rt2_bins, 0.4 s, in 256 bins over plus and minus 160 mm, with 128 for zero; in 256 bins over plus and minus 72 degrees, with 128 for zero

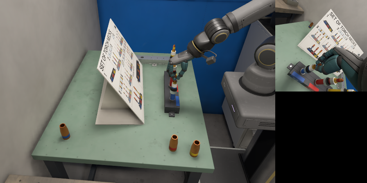R 420 91 158, 1 -2 -100, 100 -7 1, 3, tips 12 31 104, 20 45 105, 5 48 106. Base. Camera 506 747 627, 7 -76 -64, -100 -9 0

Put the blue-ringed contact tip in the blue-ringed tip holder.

0 129 128 127 128 128 48 255 128 128 128 128 128 128 128 128 128 128 128 128
